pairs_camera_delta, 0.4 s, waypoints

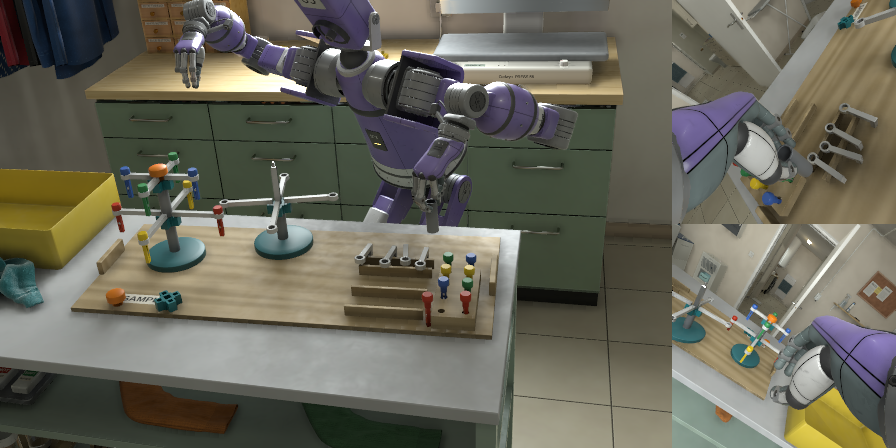R -372 -369 2050, 1 99 13, -18 13 -98, 22, tips 15 29 124, 24 66 126, 6 65 126, -10 40 66. L 196 -43 1628, 9 88 47, 71 -39 59, 17, tips 14 -29 125, 25 -60 126, 6 -61 125, -10 -41 57. Base. Camera 934, -9 -87 -48

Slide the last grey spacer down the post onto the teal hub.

R: position x=+0 y=+0 z=+0 grip=+1 thumb thumb_x=+0 thumb_y=+0 thumb_z=+0 index index_x=+0 index_y=+0 index_z=+0 middle middle_x=+0 middle_y=+0 middle_z=+0 ring ring_x=+0 ring_y=+0 ring_z=-1 | L: position x=-82 y=-57 z=-9 rotation rx=-0.4 ry=+2.4 rz=+1.3 grip=-15 thumb thumb_x=+3 thumb_y=-13 thumb_z=-3 index index_x=-2 index_y=+9 index_z=-3 middle middle_x=+0 middle_y=+5 middle_z=-2 ring ring_x=+0 ring_y=-2 ring_z=-1 | base forward=+0 left=+0 turn_left=+0.0
